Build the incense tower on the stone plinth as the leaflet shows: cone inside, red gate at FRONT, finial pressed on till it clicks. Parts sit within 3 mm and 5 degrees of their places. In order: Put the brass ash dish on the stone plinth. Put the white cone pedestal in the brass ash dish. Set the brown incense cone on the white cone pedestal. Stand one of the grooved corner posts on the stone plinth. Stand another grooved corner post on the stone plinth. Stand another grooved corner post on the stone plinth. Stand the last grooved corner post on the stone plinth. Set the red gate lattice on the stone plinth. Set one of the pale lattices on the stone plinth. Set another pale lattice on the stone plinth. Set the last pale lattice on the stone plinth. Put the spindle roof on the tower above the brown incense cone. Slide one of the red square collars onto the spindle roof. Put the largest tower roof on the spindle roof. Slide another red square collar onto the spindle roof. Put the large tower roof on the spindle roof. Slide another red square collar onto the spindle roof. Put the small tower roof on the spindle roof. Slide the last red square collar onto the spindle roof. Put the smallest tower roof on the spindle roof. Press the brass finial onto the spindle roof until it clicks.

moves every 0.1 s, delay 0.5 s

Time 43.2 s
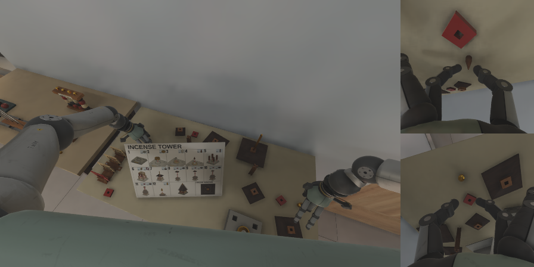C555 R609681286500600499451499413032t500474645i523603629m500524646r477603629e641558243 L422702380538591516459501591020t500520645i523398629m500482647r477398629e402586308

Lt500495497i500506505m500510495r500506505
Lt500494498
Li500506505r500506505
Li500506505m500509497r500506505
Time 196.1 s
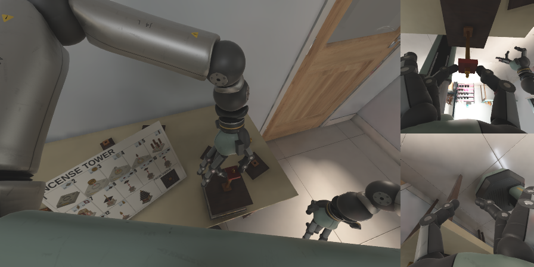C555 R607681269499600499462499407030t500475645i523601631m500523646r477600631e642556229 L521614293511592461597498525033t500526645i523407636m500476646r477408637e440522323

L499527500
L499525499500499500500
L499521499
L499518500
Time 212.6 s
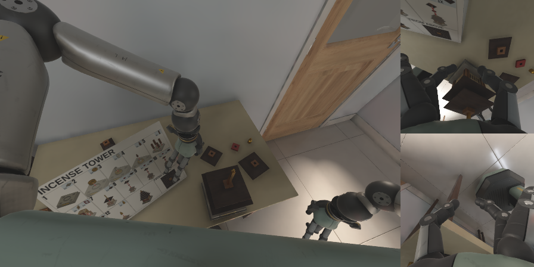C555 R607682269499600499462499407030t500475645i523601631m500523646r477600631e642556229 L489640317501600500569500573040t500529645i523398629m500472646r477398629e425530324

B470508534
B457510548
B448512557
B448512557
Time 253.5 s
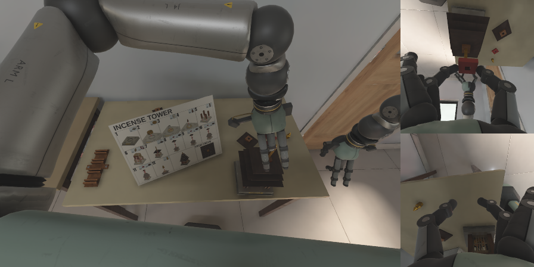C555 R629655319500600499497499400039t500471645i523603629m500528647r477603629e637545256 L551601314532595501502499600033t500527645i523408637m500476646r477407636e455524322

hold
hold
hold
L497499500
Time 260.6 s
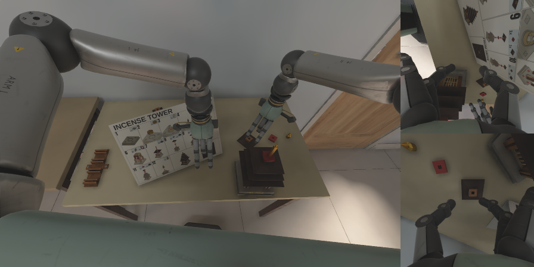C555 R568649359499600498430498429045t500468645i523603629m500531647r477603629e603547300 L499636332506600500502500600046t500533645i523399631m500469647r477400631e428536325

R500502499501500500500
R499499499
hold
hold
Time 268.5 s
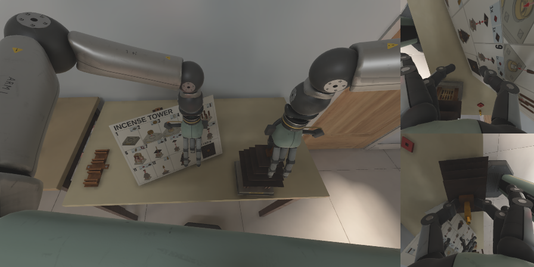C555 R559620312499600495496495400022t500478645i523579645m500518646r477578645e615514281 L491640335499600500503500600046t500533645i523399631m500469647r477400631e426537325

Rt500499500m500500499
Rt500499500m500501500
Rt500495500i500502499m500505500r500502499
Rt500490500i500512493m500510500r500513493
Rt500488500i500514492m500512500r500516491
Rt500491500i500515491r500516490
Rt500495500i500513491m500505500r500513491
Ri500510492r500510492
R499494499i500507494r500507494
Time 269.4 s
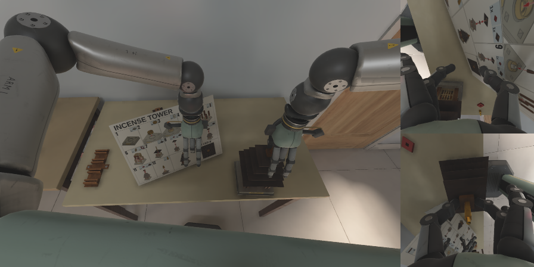C555 R559620312499600496496496400028t500476645i523579645m500522646r477578645e615514281 L491640335499600500503500600046t500533645i523399631m500469647r477400631e426537325

R499484499
R506477502
R520475508500502500500r500502498
R534480517500504500500i500501499
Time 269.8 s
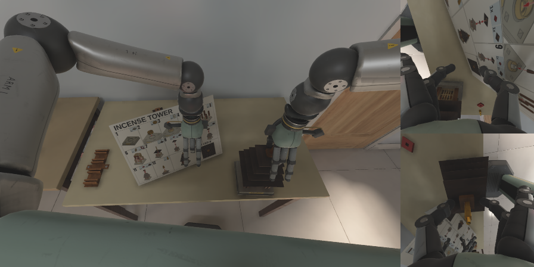C555 R559620312499600496496496400050t500466645i523595636m500533646r477595635e615514281 L491640335499600500503500600046t500533645i523399631m500469647r477400631e426537325

R545490524500505500500
R547504531500507499500r500503498e507506495
R542517536500508499500e500509507
R535526539501508499500r500504496e498521517
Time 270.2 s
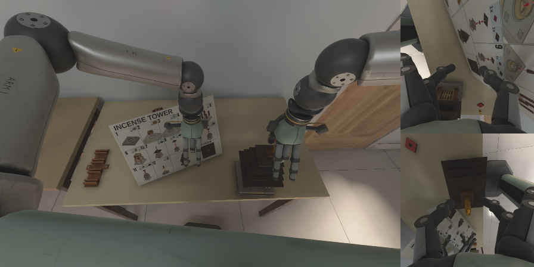C555 R560615312499600496496496400050t500465645i523602630m500533646r477598633e617511278 L491640335499600500503500600046t500533645i523399631m500469647r477400631e426537324

R531533539501508499500r500504496e497528522
R527537539501508499500r500503497e493532526
R523540539502507499500e488534529
R517544538502510499500e485537529
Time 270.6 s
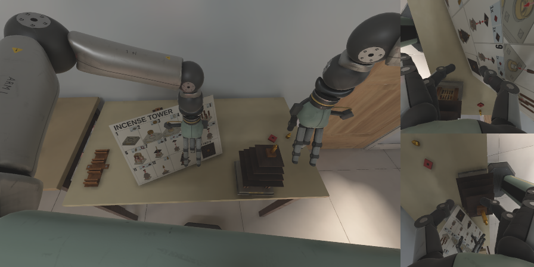C555 R577611323499600496488495401050t500465645i523602629m500533646r477597634e622512272 L491640335499600500503500600046t500533645i523399631m500469647r477400631e426537325

R511547537502517499500e481542530
R504549533502521499500e477541529
R497553529502521499500e472540529
R490554523502518499500
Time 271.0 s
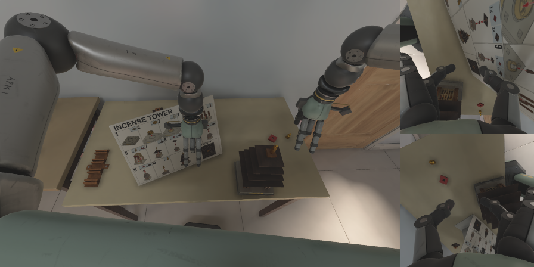C555 R592625339498600496476495403050t500465645i523603629m500533646r477602630e621523279 L491640335499600500503500600046t500533645i523399631m500469647r477400631e426537324

R486554516502515499500
R488547510502510499500
R492534503
R496521500501501500500
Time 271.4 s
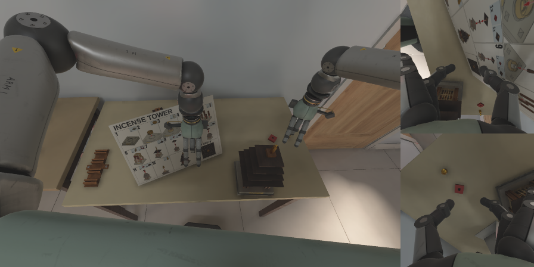C555 R599645355499600497455497411050t500465645i523603629m500533646r477602629e613539291 L491640335499600500503500600046t500533645i523399631m500469647r477400631e425537324

hold
hold
hold
R498499498
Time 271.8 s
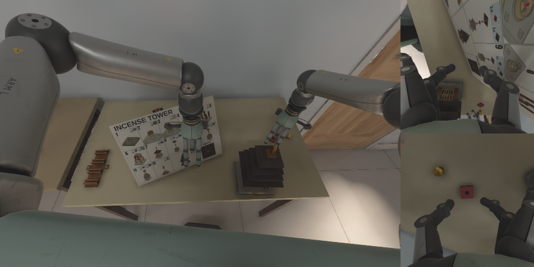C555 R596668363500600498436498423050t500465645i523603629m500533646r477602629e602556300 L491641334499600500503500600046t500533645i523399631m500469647r477400631e426537324

hold
hold
hold
R499506499t500502500m500499500
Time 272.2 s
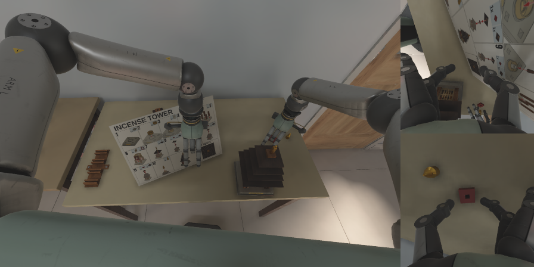C555 R595674363499600499435499424050t500465645i523603629m500533646r477602629e600560301 L491641335499600500503500600046t500533645i523399631m500469647r477400631e426537324

R499513499t500505500m500495500
R499516498t500509500m500492500
R500513498t500511500m500489500
R499506499t500502500m500498500
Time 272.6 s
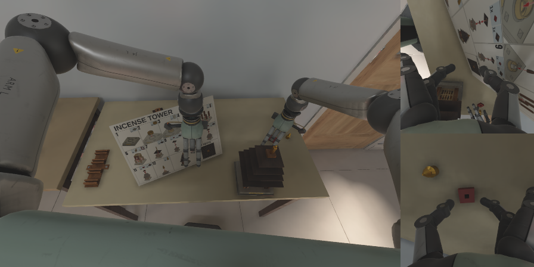C555 R595674363500600499436499424050t500465645i523603629m500533646r477602629e600560300 L491641335499600500503500600046t500533645i523399631m500469647r477400631e426537324

Rt500505499i500497503m500493499r500497503
Rt500506498i500494505m500492498r500494505
hold
Ri500494505r500494505
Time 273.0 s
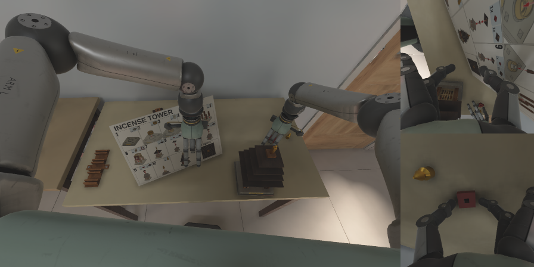C555 R595680363500600499436499424041t500470645i523603629m500528646r477602629e598564301 L491641335499600500503500600046t500533645i523399631m500469647r477400631e426537324

Ri500494505r500494505
Ri500493505r500493505
Rr500493505
hold
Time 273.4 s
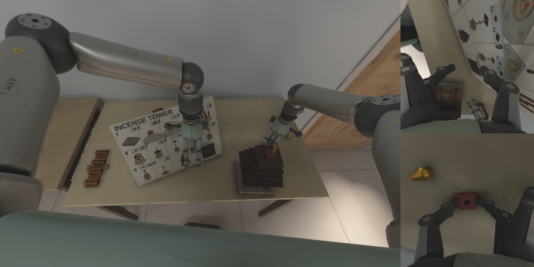C555 R595680363500600499436499424033t500473645i523599632m500524646r477599632e597565301 L491641335499600500503500600046t500533645i523399631m500469647r477400631e426537325

Ri500496502r500495503
R499498498i500496503r500497502
R499488498i500495503
R499474499r500498501
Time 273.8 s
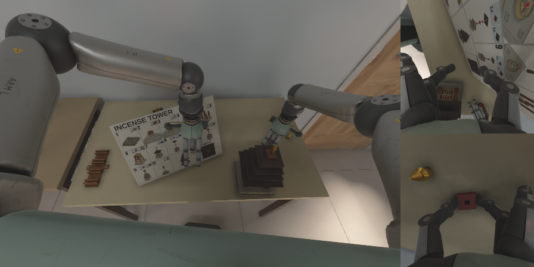C555 R595680363500600499436499424032t500474644i523592638m500524646r477592638e597565301 L491641335499600500503500600046t500533645i523399631m500469647r477400631e426537324

R495458499i500499500r500499500
R490447498i500499500
R486441497500499500500i500499500r500498501
R486440495i500497501r500497501e506463496
R485439493500499500500
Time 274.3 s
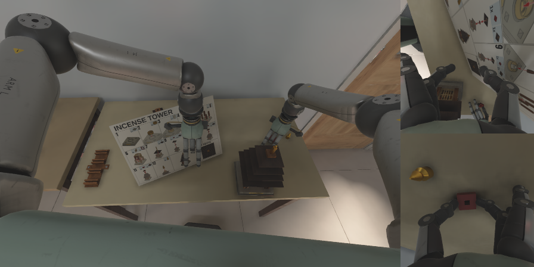C555 R595679363500600499436499424032t500474644i523587641m500524646r477587641e598563301 L491641335499600500503500600046t500533645i523399631m500469647r477400631e426537324

R485441488499498500500
R484443482499497500500
R483445477499497500500e508467487
R482449472500495500500e506462485
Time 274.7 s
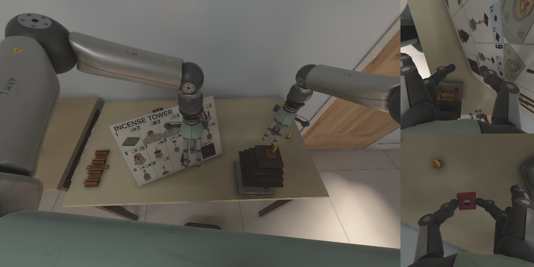C555 R591658363500600500436500423032t500474644i523584642m500524646r477585641e605550298 L491641335499600500503500600046t500533645i523399631m500469647r477400631e426537324

R481451467500493500500e504460483
R479456463499491500500e504465481
R477458461499488500500e501465480
R477462458499485500500e502469479
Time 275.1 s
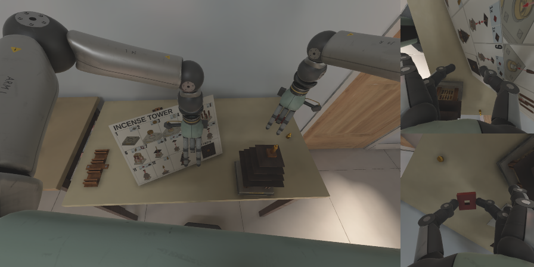C555 R585631359500600500439500421032t500474644i523582643m500524646r477582643e610534293 L491639335499600500503500600046t500533645i523399631m500469647r477400631e426536324

R475466456499483500500e501471479
R472475452499479500500e500474480
R472488450499476500500e501483484
R476504453499478500500
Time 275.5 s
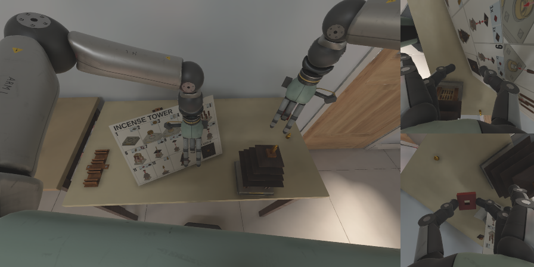C555 R577610346500600500447501415032t500474644i523582643m500524646r477582643e614517284 L491640335499600500503500600046t500533645i523399631m500469647r477400631e426537324

R482518462499483500500
R490522479499490501500
R496519493
R499511499
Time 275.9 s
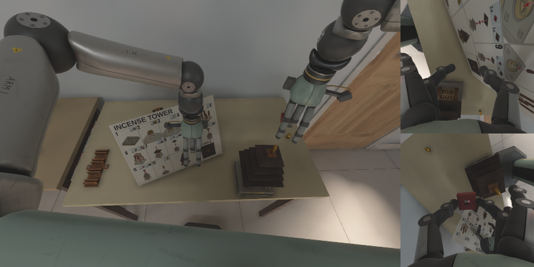C555 R566596327501600501470501404032t500474644i523582643m500524646r477582643e615504274 L491640335499600500503500600046t500533645i523399631m500469647r477400631e426537325

R499503499
hold
hold
hold
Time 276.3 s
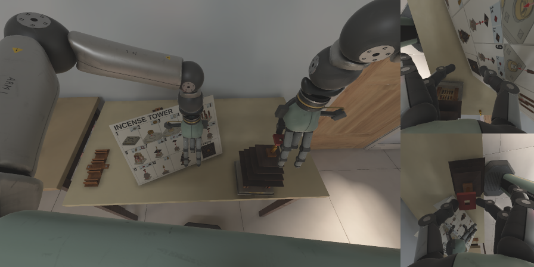C555 R559601312501600500496500400032t500474644i523582643m500524646r477582643e617505273 L491640335499600500503500600046t500533645i523399631m500469647r477400631e426537325

hold
R500503500499500500500
R499505500
R499505499
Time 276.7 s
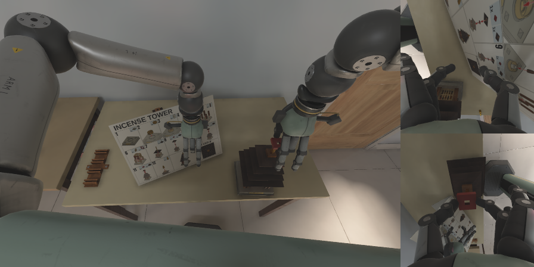C555 R558604312500600500496500400032t500474644i523582643m500524646r477582643e617506273 L491640335499600500503500600046t500533645i523399631m500469647r477400631e426537324

R499504499
R499503499
R499502499
R499502499
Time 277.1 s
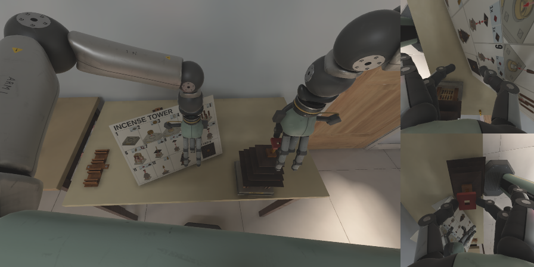C555 R559605312500600499496499400032t500474644i523582643m500524646r477582643e617507274 L491640335499600500503500600046t500533645i523399631m500469647r477400631e426537325

R499502499
R499501499
R499501499
hold
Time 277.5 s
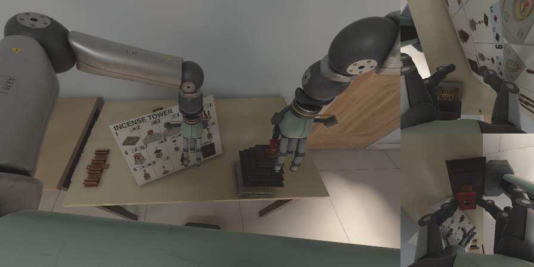C555 R558607312500600499496499400032t500474644i523582643m500524646r477582643e617508275 L491640335499600500503500600046t500533645i523399631m500469647r477400631e426537325

hold
hold
hold
hold
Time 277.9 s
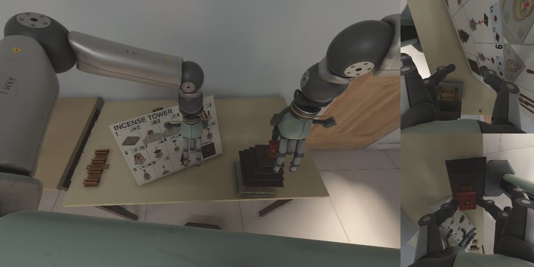C555 R558608312500600499496499400032t500474644i523582643m500524646r477582643e617508275 L491640335499600500503500600046t500533645i523399631m500469647r477400631e426537325

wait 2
R499506499
R499512499500500499500e495502508
R499515499
R499515499
R499513499m500492498
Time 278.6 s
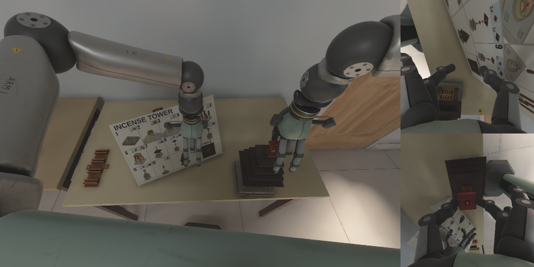C555 R558608312500600499496499400032t500474644i523582643m500524646r477582643e617508276 L491640335499600500503500600046t500533645i523399631m500469647r477400631e426537325

R499508499
R499504499
hold
hold
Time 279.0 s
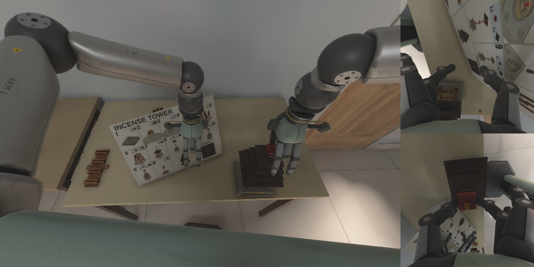C555 R558614312501600499496499400032t500474644i523582643m500524646r477582643e616510278 L491640335499600500503500600046t500533645i523399631m500469647r477400631e426537325

Rt500503500m500494499
Rt500501500m500498500
Rt500499500m500501500
hold
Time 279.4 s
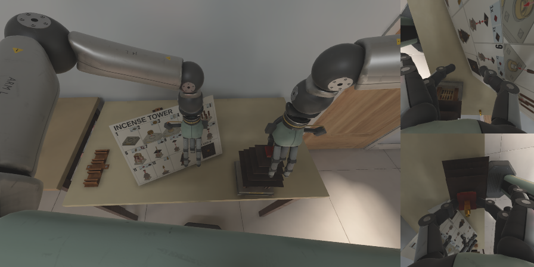C555 R558617312501600499496499400032t500474644i523582643m500524646r477582643e615512280 L491640335499600500503500600046t500533645i523399631m500469647r477400631e426537325

Rt500499500m500501500
Rt500499500m500501500
Rt500497500m500503500
Rt500494500i500507496m500506500r500507496
Rt500495500i500512493m500505500r500511493
Rt500496500i500513492r500513492
Ri500511493r500510493
Ri500509493r500508495
Ri500508494r500506495
Rr500505496
